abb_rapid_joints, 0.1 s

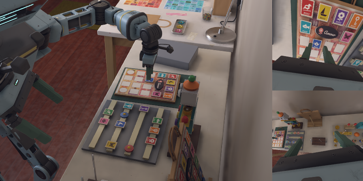R joints -15 141 75 76 118 -72 10, 609 -209 452, 54 36 -76, 50 -87 -5, 110. L joints 97 82 -69 99 87 -91 35, 441 523 54, -1 1 -100, 32 -95 -1, 37. Torso joints 388. Base. Camera 1055 -569 951, -42 66 -62, 85 53 -1
T_ROB_R: MoveAbsJ [-15.1,141.4,74.6,75.6,118.4,-72.3,9.6], vmax, fine, tool0;
T_ROB_R: g_MoveTo 110.0;
T_ROB_L: MoveAbsJ [97.2,82.0,-69.3,98.6,87.0,-91.1,34.9], vmax, fine, tool0;
T_ROB_L: g_MoveTo 37.1;
Set_torso [388.2];
Set_base [0.0,0.0,0.0];

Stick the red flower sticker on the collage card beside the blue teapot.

T_ROB_R: MoveAbsJ [-15.1,141.5,74.7,75.4,118.4,-72.4,9.5], vmax, fine, tool0;
T_ROB_L: MoveAbsJ [103.7,78.6,-73.2,99.2,87.5,-93.8,38.9], vmax, fine, tool0;
